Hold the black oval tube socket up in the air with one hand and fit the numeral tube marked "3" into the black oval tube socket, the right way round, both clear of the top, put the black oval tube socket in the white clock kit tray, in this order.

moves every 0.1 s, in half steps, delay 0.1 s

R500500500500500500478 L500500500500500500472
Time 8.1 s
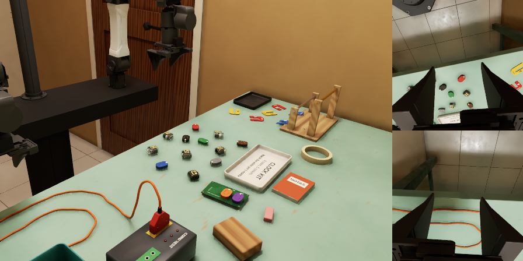C527 R390624417501600499563500577075 L473595550501600500566499576075

R531504494493496494500 L517512476494496486500
R577510486483492485500 L545530436484492462500
R630512487474486474500 L567550388469488441500
R682514495467478462500 L579564344458486428500
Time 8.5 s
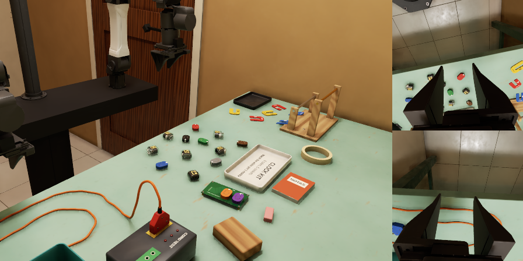C527 R392624417502600498562500579053 L474597547506600498565498576047

R705510510467474455500 L579568321448486427500
R705506526469474454500 L576572311442484432500
R694500542473476455500 L561568318440486440500
R684496554477478456500 L544564329440486448500
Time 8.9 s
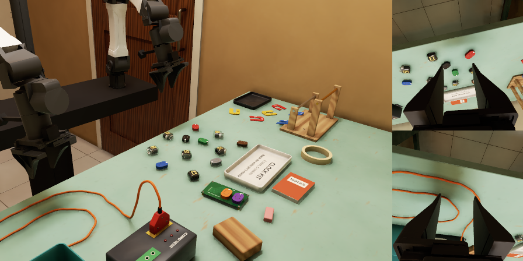C527 R418625421521597487549501587053 L480609526532593481563494577047

R675492566481478457500 L528568348445488458500
R668490576483478458500 L514576369451490466500
R662486583485478458500 L509580403461492475500
R656484587487480457500 L504580441475494485500
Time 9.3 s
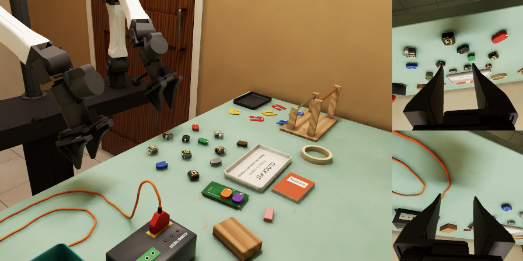C527 R440624433540590484536500593053 L480621508546580463562500579047

R650482596489480457500 L503570474488496492500
R645478607492480456500 L504552495495496496500
R636474615493480457500 L501534502499498498500
R628470621497480460500 L500522506501498498500
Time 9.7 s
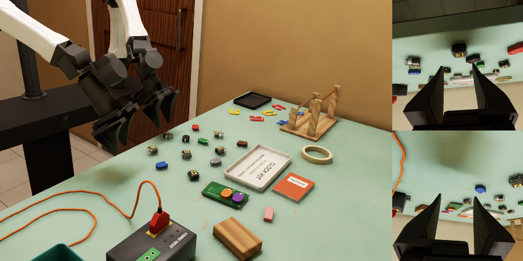C527 R458621448557581487523499597053 L480630504549577459561503579047

R611472614498484464500 L500516506502498501500
R591478598498488468500
R567488573500492477500
R547498546500496485500
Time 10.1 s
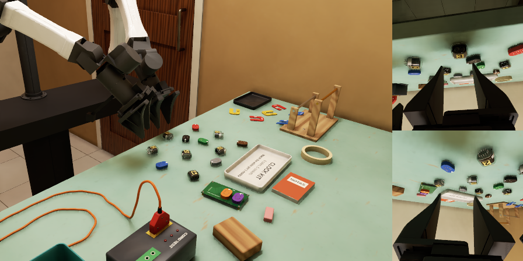C527 R472617466570571494511497599053 L480631504549577459561503579047

R533504522
hold
R516506500
hold
hold
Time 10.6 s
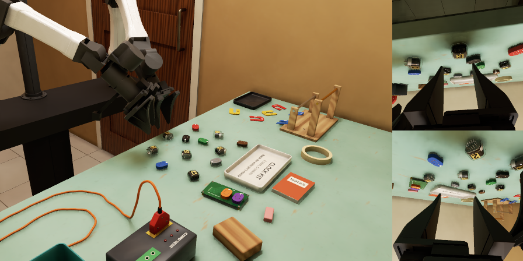C527 R474617470572569496509497600053 L480631504549577459561503579047

hold
L498518506
L504534501499502502500
L511554499495506503500
L510566501496506505500
L508568508
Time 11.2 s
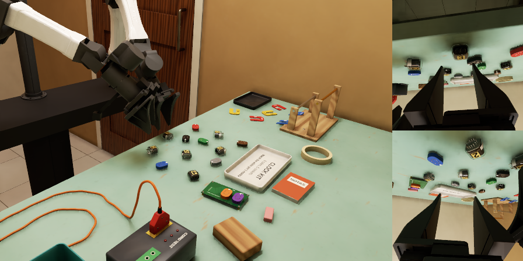C527 R475616470573569496509497600053 L481633503549576458561504579047

L504550509501504504500
L501532504499504502500
L499520502
hold
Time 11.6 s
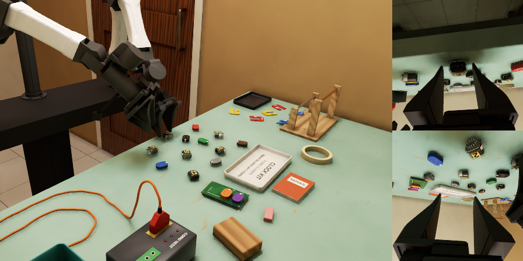C527 R475616470573569496509497600053 L481639505547578458562505578047

hold
L495520509503502503500
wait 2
L495520509503502503460
L495520509503502503460
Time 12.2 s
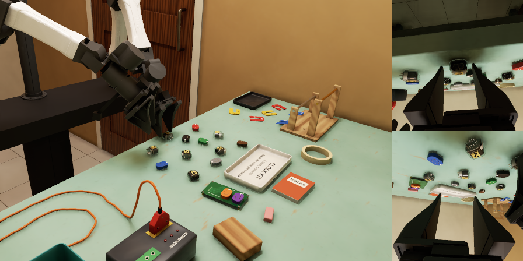C527 R475616470573569496509497600053 L481639504547577457562505578047

L495520509503502503460
L495520509503502503490
L496510507501502504490
R506504500501502498500 L498468493492496512490
R498498499500500500500 L502418478479488523500
R498498501 L517376461463480535500
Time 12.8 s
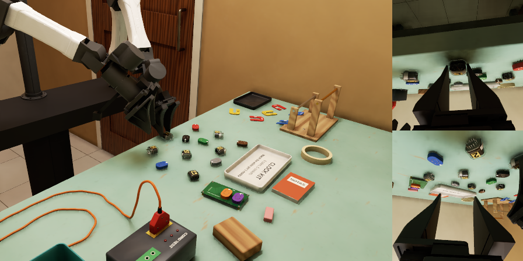C527 R475616470573569496509497600053 L481639504547577457562506578030

R498498501 L537338442444472543500
L554324432433468546500
L555336443435468548500
R503496503499502498500 L546352463440472552500
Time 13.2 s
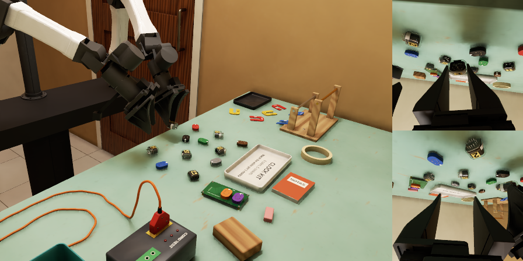C527 R475616470573569496509497600053 L488622498542574447551529581030

R515496506497502495500 L538356477441476554500
R543500524496506484500 L539344488439478554500
R575506550493510473500 L541330495438480549500
R605516592492510460500 L539322501440484545500
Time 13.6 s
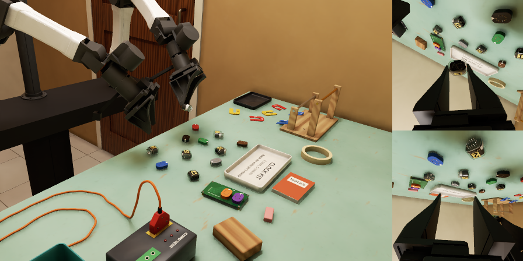C527 R475616470573568495509497600053 L498604494536566434531558575030

R619530625492510454500 L538320506443486540500
R609548645494508455500 L530336512450490532500
R592556640497508458500 L520360518461492522500
R571556609499506466500 L510394517471496515500
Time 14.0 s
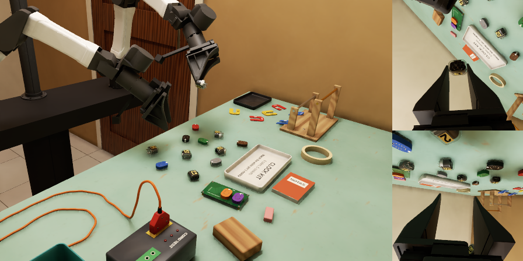C527 R487620486582556492509500600053 L507584495533554422512579560030

R553552569 L503420513481498509500
R538538534503506482500 L500438508
R529524508503506488500 L498452506492500500500
hold
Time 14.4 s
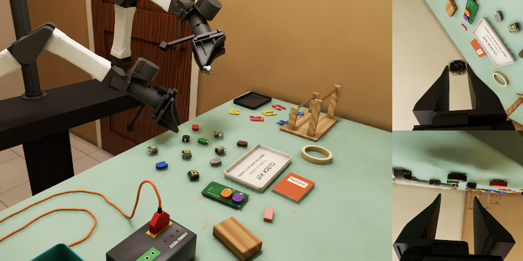C527 R494631501587548493508500600053 L510575497532548418506585552030

R520498495502506492500
hold
hold
hold
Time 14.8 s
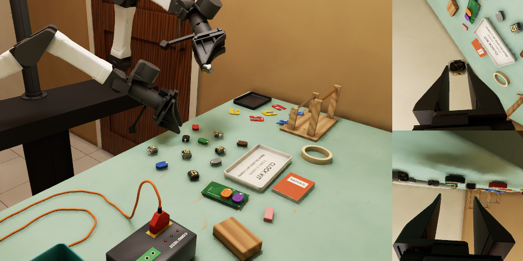C527 R495631502588547493508500600053 L510575497532548418506585552030

hold
R523520486501506496500
R531536478499508496500
R534550474
R529564471499508498500
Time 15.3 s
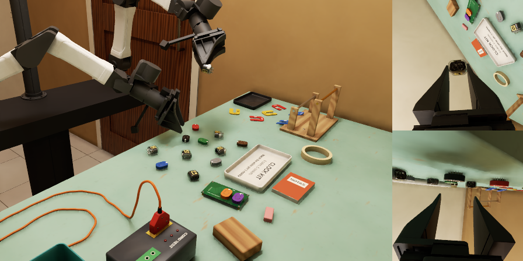C527 R497631502589545492509500600053 L510575497532548418506585552030

R522564473498508499500
R519552476
hold
R516514486
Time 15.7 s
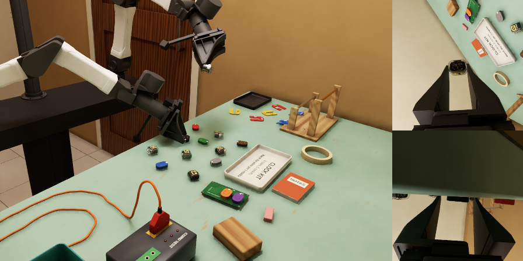C527 R499639500588547491510501599053 L510575497532548418506585552030

hold
hold
hold
R510514486499506496460
R510514486499506496460
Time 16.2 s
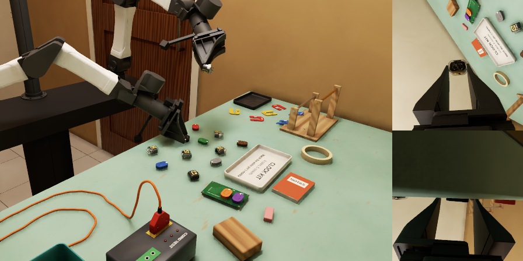C527 R499639500588546491510500599053 L510575497532547418506585552030

R510514486499506496460
R510514486499504498465
hold
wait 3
R509454496493490494500 L496502505499506510500
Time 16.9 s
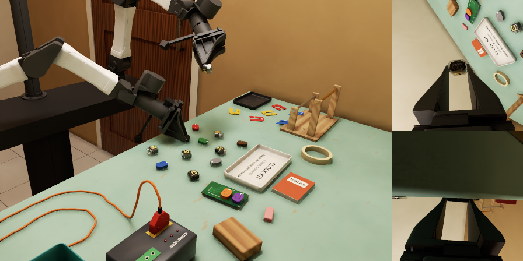C527 R499638500588546490511500599035 L510575497532547418506585552030

R513394504487474488500 L498536508504510522500
R533344507475454472500 L497560512507514533500
R556308507463440452500 L500580516509516542500
R573326498458434443500 L496588522507516548500
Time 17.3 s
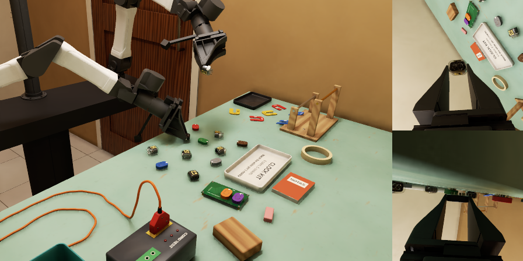C527 R500635500589545497501506600035 L510577497527550418502585552030

R580370489453436439500 L491580524505516549500
R571408485450442440500 L492562523502514546500
R562422486448448442500 L493546517499512541500
R554428492446450439500 L496534513497510532500
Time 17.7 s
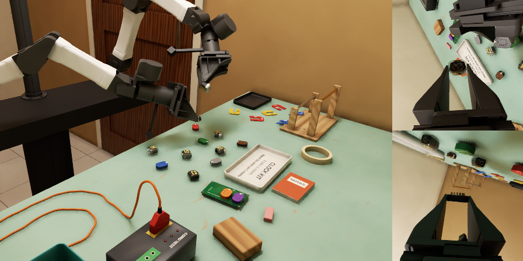C527 R509618498596525515479527594035 L510590500511558419486582556030

R543438495444454439500 L497526512497506526500
R533448493442458440500 L499516510
R527450491443462438500 L504508507
R523448486443468438500 L507502504498502506500
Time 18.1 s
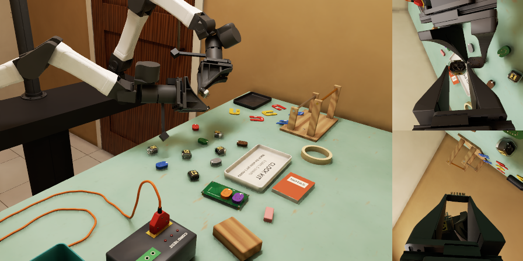C527 R514610497596508528472550582035 L510594502503558419479580557030

R515450483446472439500
R511458484456478448500 L508502502
R508470488466484457500
R507484491
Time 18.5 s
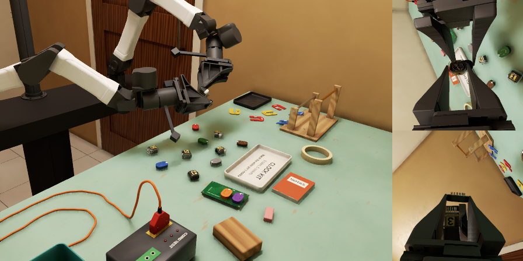C527 R516604494591493540477574563035 L510594502503558419478580556030

R504496495486494482500
R504504495
R504508495496498493500
hold
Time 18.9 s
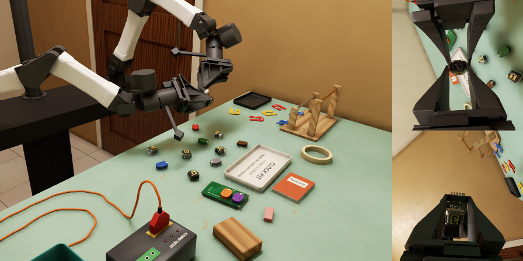C527 R517602493590489543481579558035 L510594502503558419478580556030

hold
R502506499506498502500 L504510493506496502500
R499504504515498506500 L500516484513492499500
R498504506516498509500 L500518479515492500500
L497518481515492500500
R501502504
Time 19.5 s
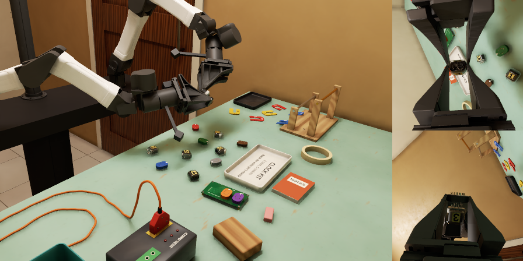C527 R517602494590489543480577561035 L510595501504561421478578559030

L498506491506498500500
L501502496
hold
L501500496
L501500496502498501500
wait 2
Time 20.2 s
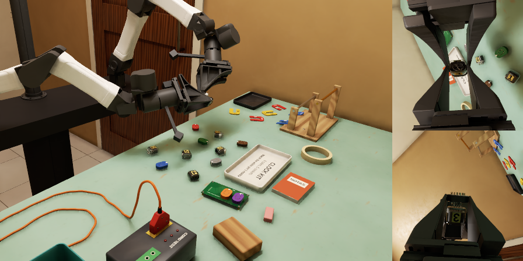C527 R517602494590489543479575563035 L509596499505563422478577560030

R497502512507494504500 L498506501507494506500
R494502521511488505500 L495508505509492513500
hold
R495500517507490504500
R497500512
R497496510 L499504502505496504500
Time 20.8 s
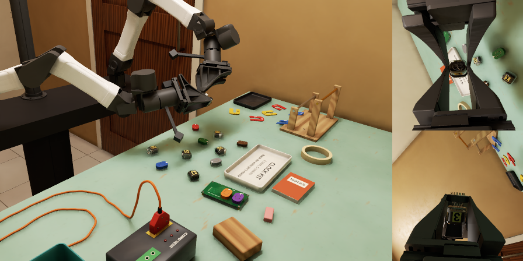C527 R516602496589489545476573564035 L508596500504564423474575561030

R497480518503492497500 L508506502506494500500
R496464528503488490500 L516510502507492496500
R496460528 L516510502
R495460526
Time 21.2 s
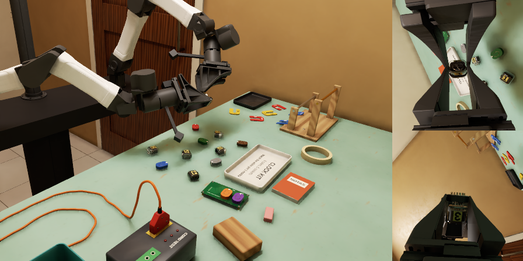C527 R516602497588489546475572564035 L509597500505565424473574562030

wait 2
R500480508505496497500 L505498497501496502500
R501496496510502503500 L496490493496498505500
R502500492509504505500 L496488493496498507500
hold
R501496496 L497492495497500503500
R500492500504502499500 L499494496
